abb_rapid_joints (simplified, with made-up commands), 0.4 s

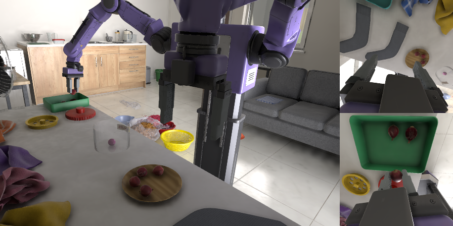R joints 156 49 -58 86 18 -44 25, 262 -709 885, 10 -1 -99, -99 -2 -10, 31. L joints 132 12 21 62 2 -89 38, 625 240 1074, 0 0 -100, 0 -100 0, 94. Torso joints 760. Base. Camera 963 430 1234, -77 -54 -35, -58 81 5
T_ROB_R: MoveAbsJ [156.3,49.0,-58.3,86.1,18.0,-44.5,25.3], v10, fine, tool0;
T_ROB_R: g_MoveTo 30.6;
T_ROB_L: MoveAbsJ [132.0,12.5,20.7,62.4,1.7,-88.7,38.4], v10, fine, tool0;
T_ROB_L: g_MoveTo 94.0;
Set_torso [760.4];
Set_base [0.0,0.0,0.0];

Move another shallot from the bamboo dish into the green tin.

T_ROB_R: MoveAbsJ [147.1,62.6,-56.6,71.4,25.4,-45.1,26.9], v300, fine, tool0;
T_ROB_R: g_MoveTo 27.9;
T_ROB_L: MoveAbsJ [131.9,12.5,20.7,62.2,1.7,-88.7,38.3], v10, fine, tool0;
